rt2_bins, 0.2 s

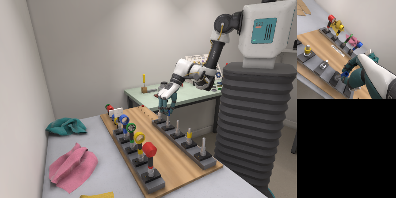R 411 -324 126, 0 0 -100, 90 -43 1, 10, tips 15 32 124, 23 56 126, 6 58 125, -10 43 56, -22 42 51. Base. Camera 1079 12 459, -78 -52 -34, -54 84 -4

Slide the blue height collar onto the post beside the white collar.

0 128 128 124 128 128 128 255 128 128 128 128 128 128 128 128 128 128 128 128 128 128 128 128 128 128
